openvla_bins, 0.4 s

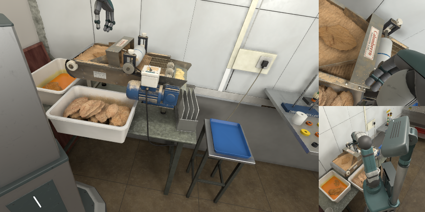R -248 -345 755, -24 92 31, 44 -19 88, 30, tips 15 24 124, 21 69 125, 4 70 126. Base. Camera 1465, 12 -79 -60

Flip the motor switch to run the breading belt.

187 176 94 112 146 151 79 128 128 128 128 128 128 128 128 128 128 128 128
